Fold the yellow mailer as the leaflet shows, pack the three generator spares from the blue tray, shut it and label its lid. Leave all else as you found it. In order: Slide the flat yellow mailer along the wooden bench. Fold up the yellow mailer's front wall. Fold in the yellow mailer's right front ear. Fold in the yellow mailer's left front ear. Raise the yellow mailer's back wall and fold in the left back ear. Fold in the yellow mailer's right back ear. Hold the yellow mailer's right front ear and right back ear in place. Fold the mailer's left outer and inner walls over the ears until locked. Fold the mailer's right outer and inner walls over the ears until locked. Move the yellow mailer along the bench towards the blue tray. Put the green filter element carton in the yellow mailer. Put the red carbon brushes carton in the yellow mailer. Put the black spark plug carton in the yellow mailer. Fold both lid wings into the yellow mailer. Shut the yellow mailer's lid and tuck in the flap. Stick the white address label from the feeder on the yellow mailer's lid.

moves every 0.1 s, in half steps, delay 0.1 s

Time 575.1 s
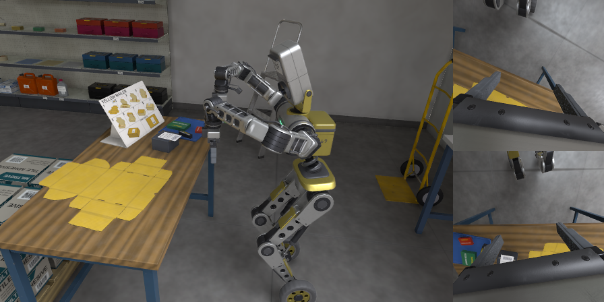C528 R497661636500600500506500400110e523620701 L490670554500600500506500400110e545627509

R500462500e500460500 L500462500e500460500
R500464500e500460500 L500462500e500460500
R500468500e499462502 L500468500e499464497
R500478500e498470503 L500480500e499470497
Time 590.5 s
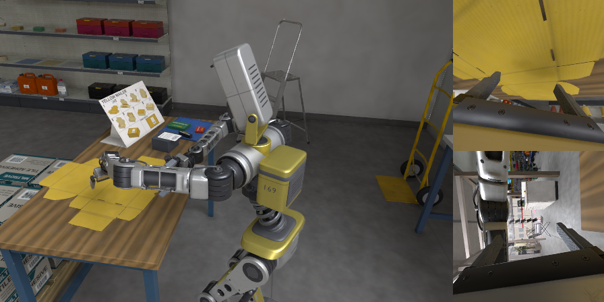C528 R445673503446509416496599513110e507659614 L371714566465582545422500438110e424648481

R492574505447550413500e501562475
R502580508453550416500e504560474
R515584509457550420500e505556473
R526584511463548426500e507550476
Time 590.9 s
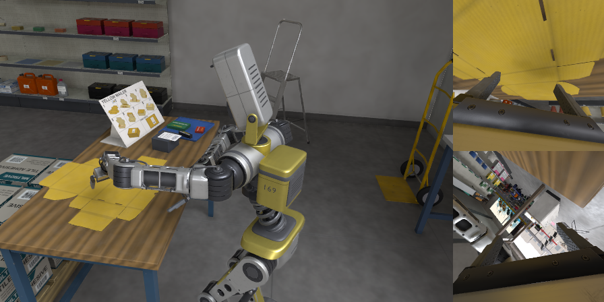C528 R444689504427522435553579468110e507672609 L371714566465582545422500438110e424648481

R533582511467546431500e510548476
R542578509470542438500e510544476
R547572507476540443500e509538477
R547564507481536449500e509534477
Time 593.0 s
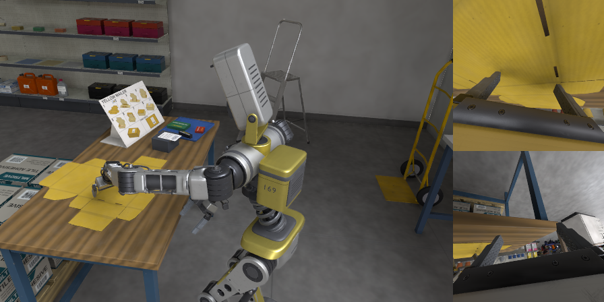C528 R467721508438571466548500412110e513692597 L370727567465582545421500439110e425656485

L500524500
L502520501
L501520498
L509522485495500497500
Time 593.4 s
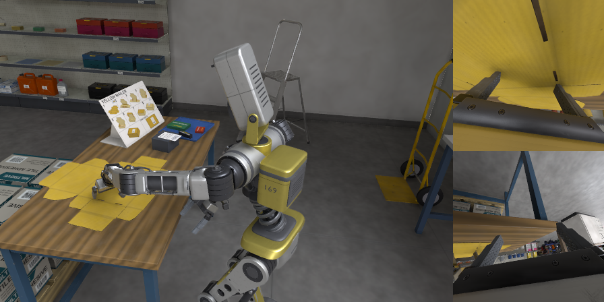C528 R467721508437570466548501412110e513692597 L370728567464581546421500439110e426658486

L515522467492500493500
L529522440489500491500e487480452
L537524419486498489500e486474438
L539524411483496485500e490476436
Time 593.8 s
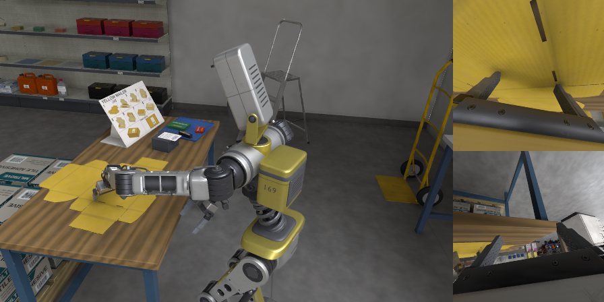C528 R467721508437570466548500412110e513693597 L373728561466583544421500438110e424655481

L539524411481496484500e494482440
L539524411483496485500e497484440
L539524411483496485500e499484443
L539524411483496485500
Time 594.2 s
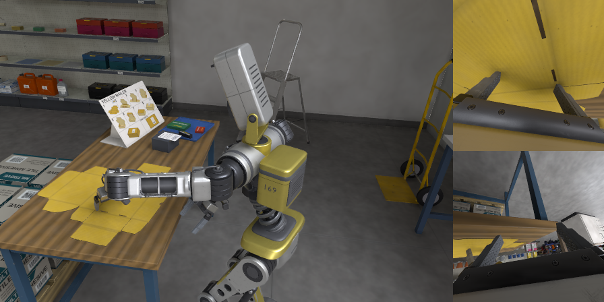C528 R467721508437570466548500412110e513692597 L380728545471589536422500437110e423650467

L539524411483496485500
L540524410483496485500
L540524410481496484500
L540524410481496484500
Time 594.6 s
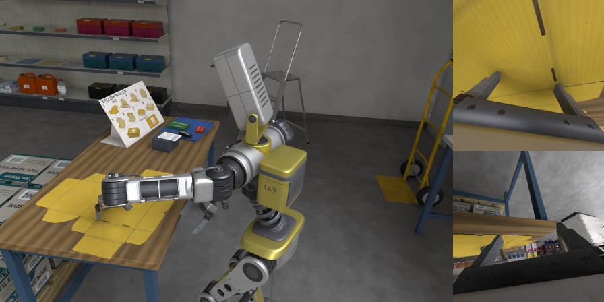C528 R467721508437570466548500412110e513692597 L388729529477593527424500435110e423646455

L540524410483496485500
L542524411483496485500e514494450
Re503498499 L542524411483496485500e516494454
Re503502499 L540524410483496485500e517496452
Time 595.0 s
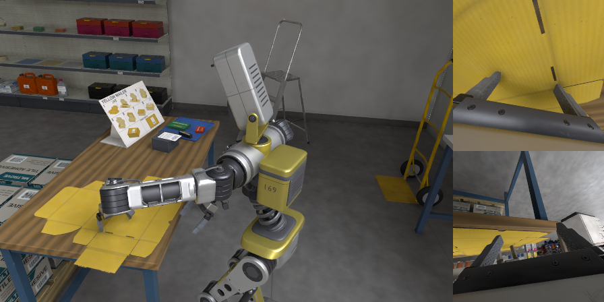C528 R467721508437570466548500412110e513692597 L395729513484597518425500434110e426644444

L540524410483496485500
L535522423485496486500
L528522442488498488500
L519522465
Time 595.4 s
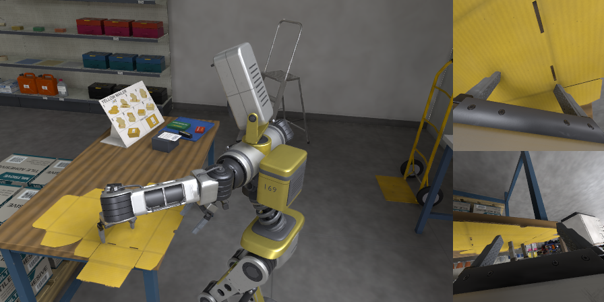C528 R467721508437570466548500412110e513692597 L401729499490599511426500432110e430643434

L513522478
hold
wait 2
R498502499500500500460
R498502499500500500460
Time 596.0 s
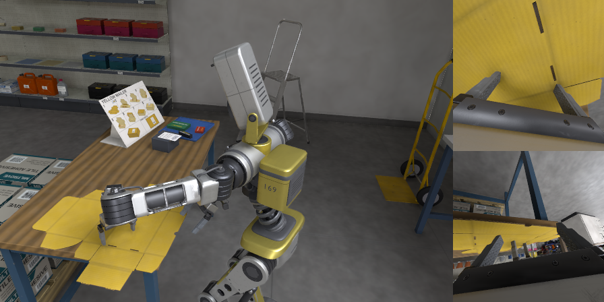C528 R467721508437570466548500412110e513692597 L402729497491599510426500433110e431643432

R500502500501500498460
R498500499501500498460
R498498499500500500460
R498500499500500500471
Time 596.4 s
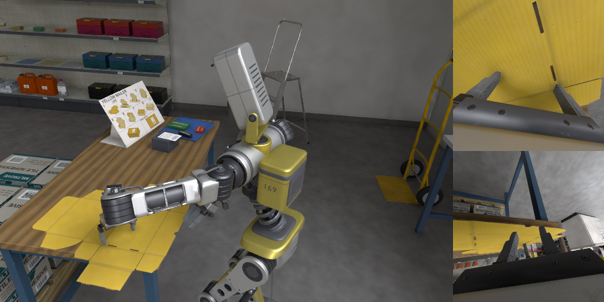C528 R467721508438571467548500412043e513692597 L402729497491599510426500433110e431643432

hold
hold
R495506501503502490500
R485516505513502475500
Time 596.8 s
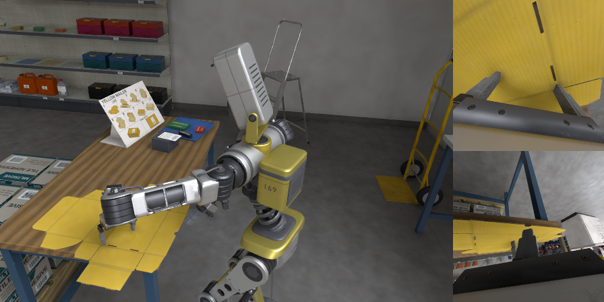C528 R467721508438571466548500412000e513692597 L402729497491599510426500433110e431643432

R481538505514502473500
R486568503503502495500e508514498
R484582504492502514500e539532512
R463572511489500522500e540528515
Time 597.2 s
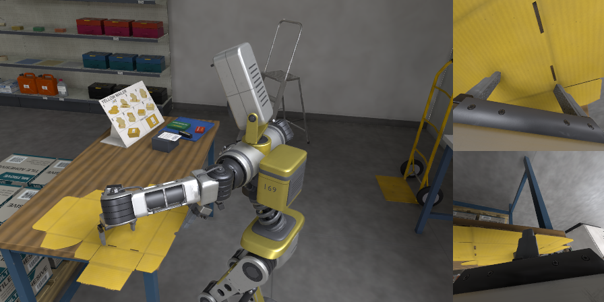C528 R464729509446579472546500411000e510692594 L402729497491599510426500433110e431643432

R454532510491500518500e521510512
R473476507
R485430502
R478416506
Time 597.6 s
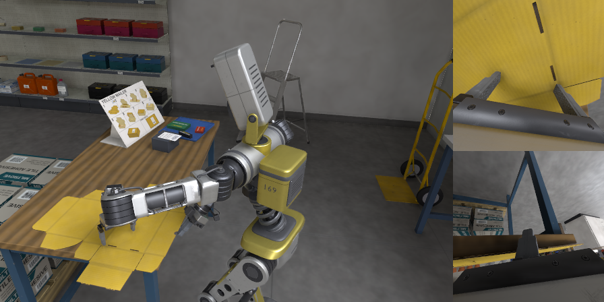C528 R458736510438571468546500411000e515695597 L402729497491599510426500432110e432644432

R463418508
R444430511e461452507
R431450514e465454504 L507522488495498497500
R420472517e472464500
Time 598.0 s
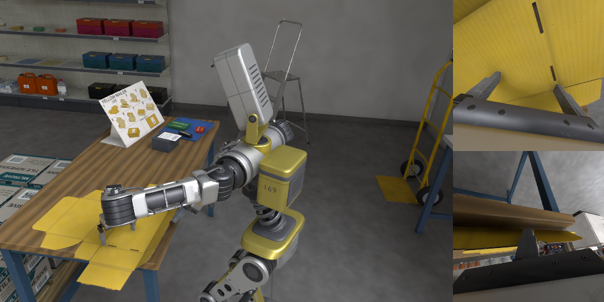C528 R451720512438571468546500411000e508687598 L402729497491599510426500433110e432644432

R414492519e477474496
R413510520
R430514516
R460508509
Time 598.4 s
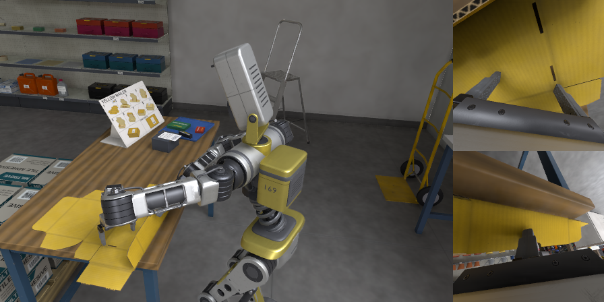C528 R435718516438571467546499411000e503681597 L402729497491599509426500432110e432644432

R504502509509494496500
R553498520527482481500
R587502534543474472500
R600508539550470471500
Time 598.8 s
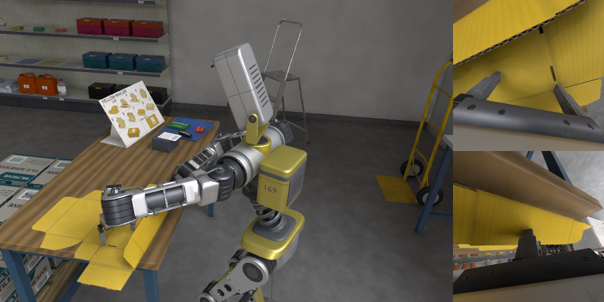C528 R435718518443577470551504414000e501677598 L402729497491599509427500432110e431644432

R602516544550470471540e486446515
R600522551544468473540e494454517
R592528560539468477540
R581536567533472480540
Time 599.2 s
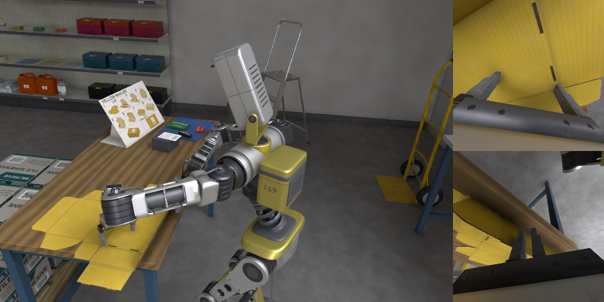C528 R456720527464593488571519432028e499666602 L402729497491599509427500432110e431644432

R562542572528476484540
R540544570523480488538
R508526561516482489500
R473492542509480485500
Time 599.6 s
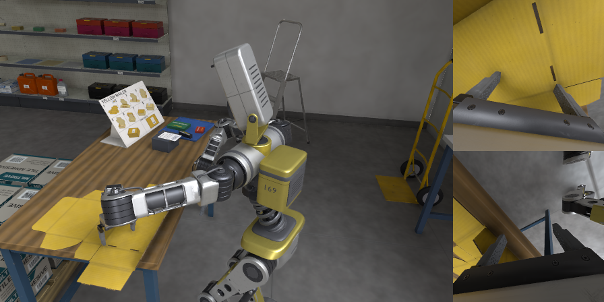C528 R469728542475597502584523450106e503663609 L402729497491599509427500432110e431644432

R444468527505476487500
R428468515505468491500
R426476500506468494500
R427482477504478498500
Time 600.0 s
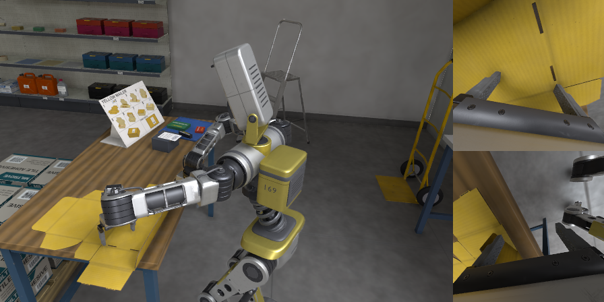C528 R461725549482598504592518464106e502657609 L402729497491599509427500432110e431644432

R432488457503488499500e457488444
R443492440500496500500
R463498429
R488504423
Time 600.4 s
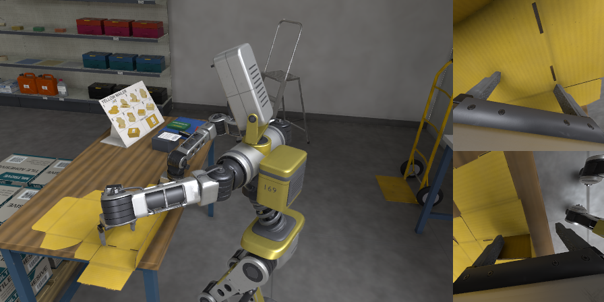C528 R447722543484599504596517478106e493655598 L402729497491599509427500432110e431644432

R503508420
R509506419
R498506433500500500460
R472504465500500500460
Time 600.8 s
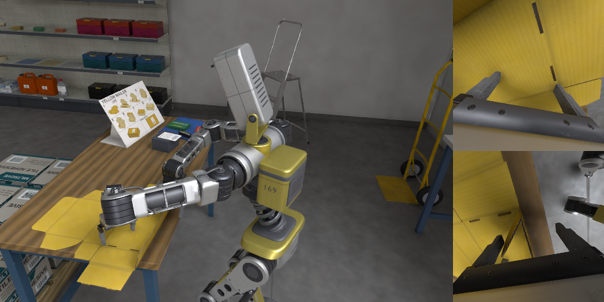C528 R445722524484599504596517478106e488657585 L402729497491599509427500432110e431644432

R461502491500500500460
R477502500500498500460
R493502500500498500460
R498502503500500500490
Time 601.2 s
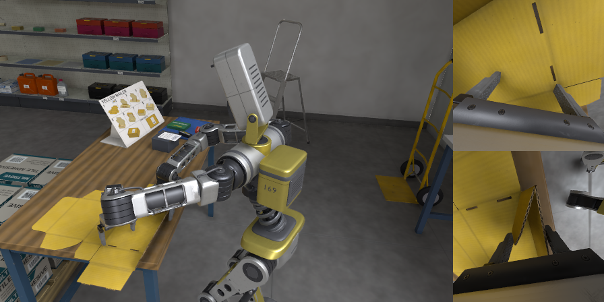C528 R440722519484599504596517478048e486658578 L402729497491599509427500432110e431644432

R496500502500502500483
R498500499
R498500499500500500500
hold
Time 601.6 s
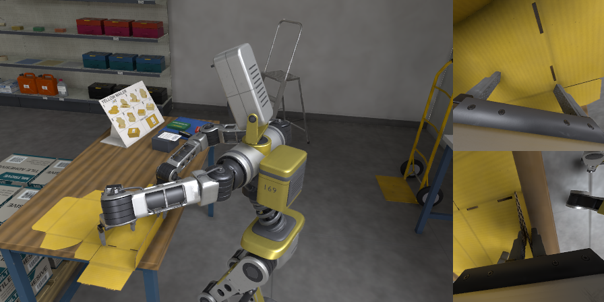C528 R440722520483599504596517478013e486658578 L402729497491599509427500432110e431644432

hold
R500502500500500500496
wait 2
L509490473496492495460
L510464457496482495460
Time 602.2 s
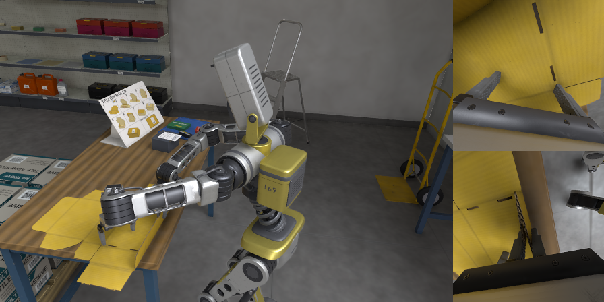C528 R440722520483598504596518478013e486658578 L402729497491599509426500432110e431644432

R499500497 L505454456498472499460
R499502497 L508472456499468497460
R499506497 L509486454498466496460
R498512499 L509488454498466496471
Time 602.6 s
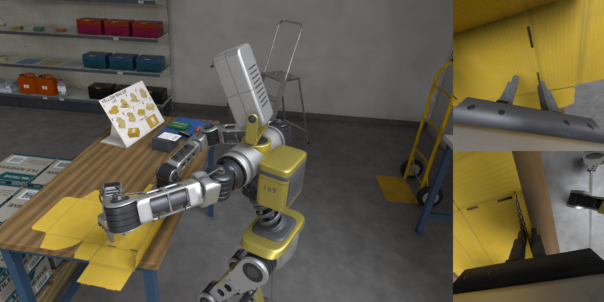C528 R440722519483598504596517478013e486658578 L404723488493600506440500420030e437643423

R498516499 L506488455499466497500
R498522499 L507490453499466497500
L509492447498466496500
L514492438497468498500
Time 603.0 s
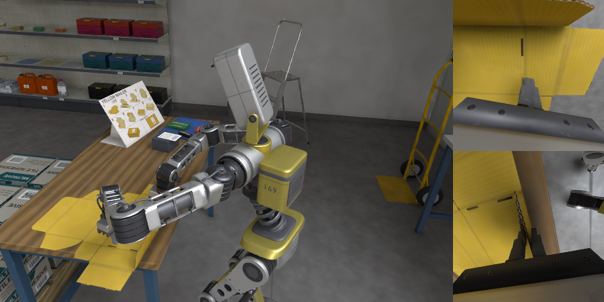C528 R440722519483598504596518478013e486658578 L406720479493600504459501409000e443644416

L523498423500476500500
L536504409501486503500
L547508407501496503500e605536437
L558510418501500503500e616540443
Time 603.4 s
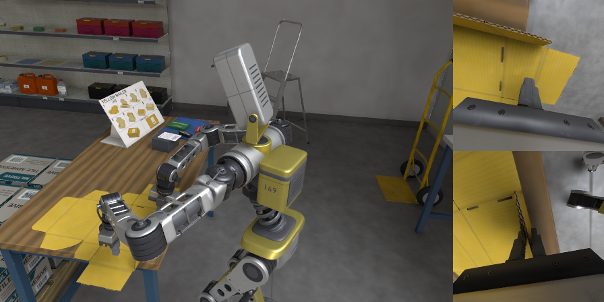C528 R440722519483598504596518478013e486658578 L412719462493600502479500402000e457647405

L577514448501500503500e605532460
L591518484498500503500e586518472
L570520535500500504500e522504494
L532520571502502504500e453484512
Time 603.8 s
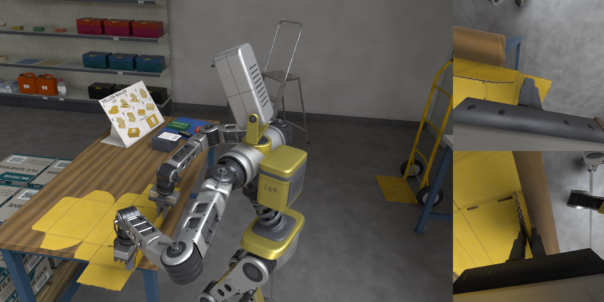C528 R440722519483598504596518478013e486658578 L425721451490599502479500402000e479654396

L479508562504510505500e426472523
L437494539506520506500e440484522
L427488540507528504500
L437488558506530501500
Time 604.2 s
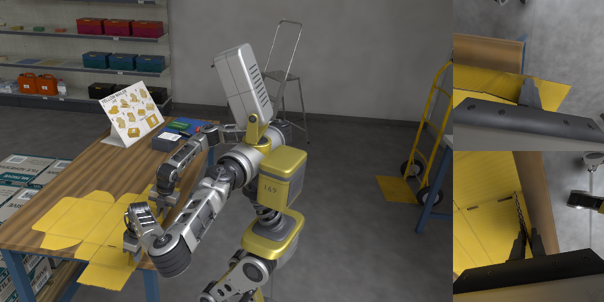C528 R440722519483598504596518478013e486658578 L426723462486599505472501404000e469651399

L461492577506530501500
L481496586506528501500
L502498585506528501500
L519502577506528501500
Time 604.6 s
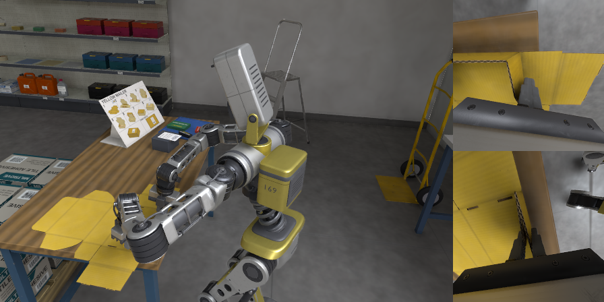C528 R440722519483598504596518478013e486658578 L418721477486598513452504413000e453647407

L547508558506528501500
L563512538506528501500
L546508516504518500500
L511504502504504500500
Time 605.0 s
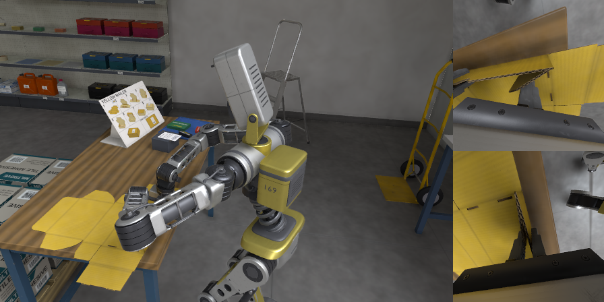C528 R440722519483598504596518478013e486658578 L426721490488597519435507425000e446646413

L459498483508484495500
L420494466513468489540
L403490456520464486500
L405490452524470484500
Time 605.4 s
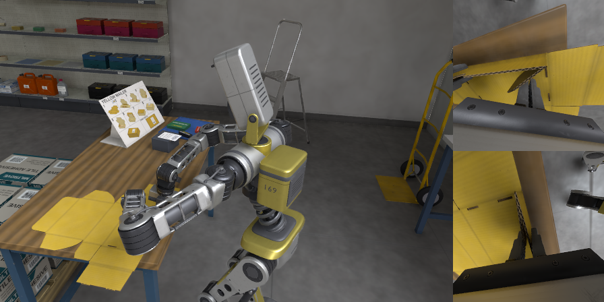C528 R440722519483598504596518478013e486658578 L420721487489596524442513420019e450646410

L407492449526474483500
L408494447529478482500
L409498453533480480500
L406502462538482479500
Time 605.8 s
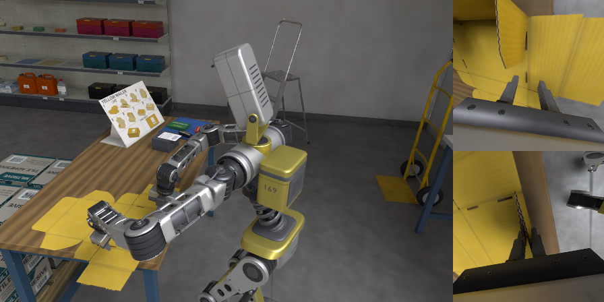C528 R440722519483598504596518478013e486658578 L403719478494592538459532414040e453647407

L406506470537484480500
L409508476536484482500
L420528485532486486500
L433558495521490492500e442556573
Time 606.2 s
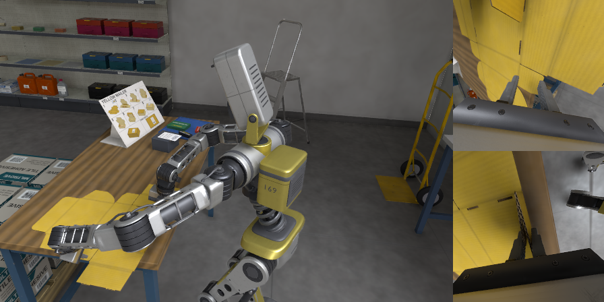C528 R440722519483598504596518478013e486658578 L382719469501578563479562424040e444647415

L458560500512494496500e464560556
L484536500
hold
hold
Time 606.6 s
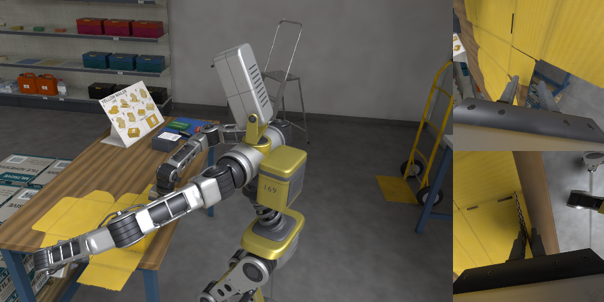C528 R440722519483598504596518478013e486658578 L373729469501570571485571431040e436657426

hold
hold
L497502498
L495504497
hold
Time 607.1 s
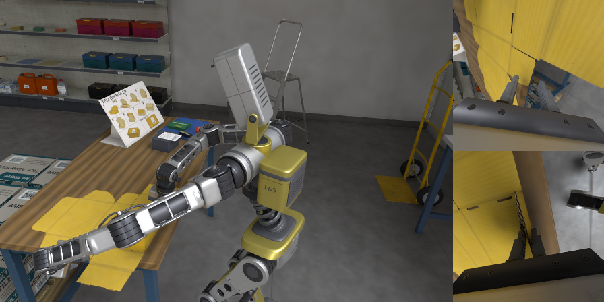C528 R440722519483598504596518478013e486658578 L373729469501570571485570431040e436656426

L496506500
hold
hold
L502506513
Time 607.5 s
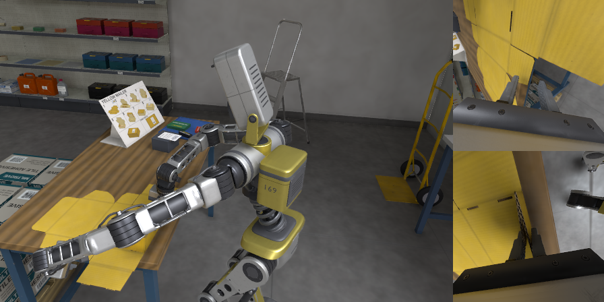C528 R440722519483598504596518478013e486658578 L373729468501570571485570431040e436657427

L503510525
L503512530501502498500e500514504
L504506528e505512499
L504476524496500500500e509492482
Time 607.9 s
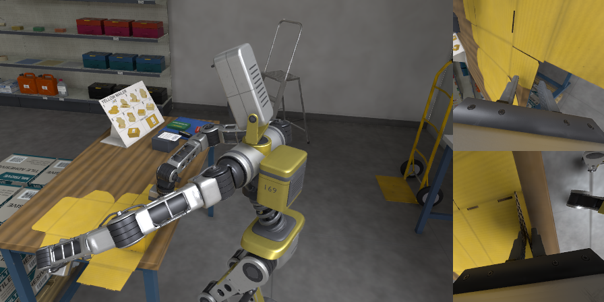C528 R440722519483598504596518478013e486658578 L373730472501570571485570431040e436658427

L502440520489500503500e514468469
L503428530481500505500
L508438545474500505500
L512454558465500507500
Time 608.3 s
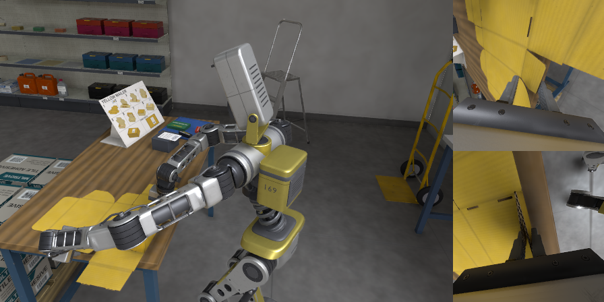C528 R440722519483598504596518478013e486658578 L374721477500576565483564425040e438653422

L514470567460500509500
L515488572463500508500
L514506574465500507500
L513526571468500507500
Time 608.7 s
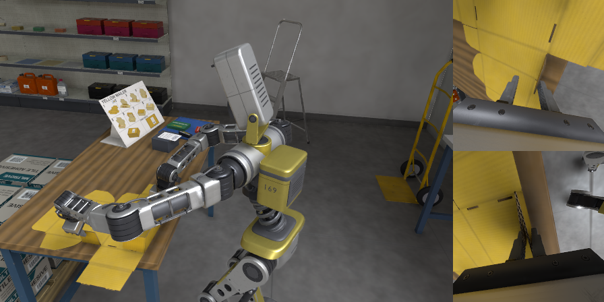C528 R440722519483598504596518478013e486658578 L378713491495590543480541411040e436648425

L512540566473500507500
L511556556475500506500e466502568
Re501506498 L509562547479500504500
L504542528487500502500
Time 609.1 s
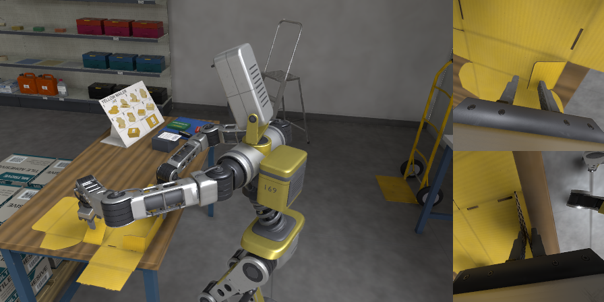C528 R440722519483598504596518478013e486658578 L381720505490597523478520404040e428647438

L500512507
L493480480505500496500
L487454460508500491500
L482454445491500483500
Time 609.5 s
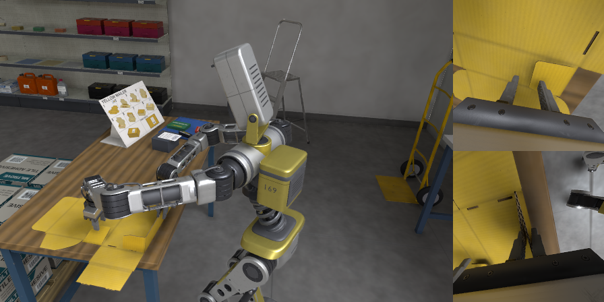C528 R440722519483598504596518478013e486657578 L381723507490598518478516404040e427647442

L479466438472502474500
L477478433467504473500
L478486431473504479472
L487494452
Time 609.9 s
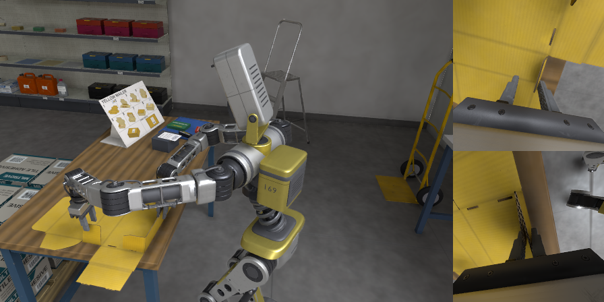C528 R440722519483598504596518478013e486657578 L378715496503600507479508402040e426645444

L496500484495500497500
hold
L497504501
hold
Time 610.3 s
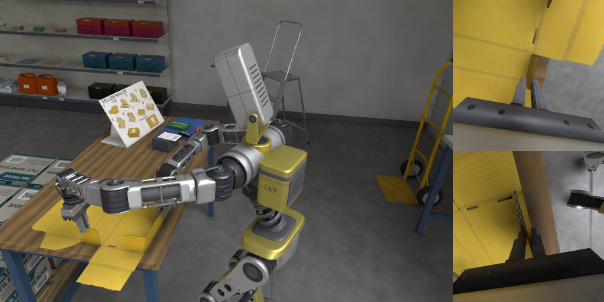C528 R440722519483598504596518478013e486657578 L376714488510599498479500402012e426644446

hold
hold
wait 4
L497504501500500500497
hold
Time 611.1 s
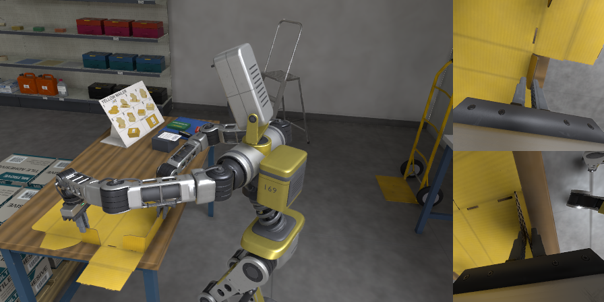C528 R440722519483598504596518478013e486657578 L376714488510599498479500402012e426644446

L497502501498500499497
hold
L498502499
hold
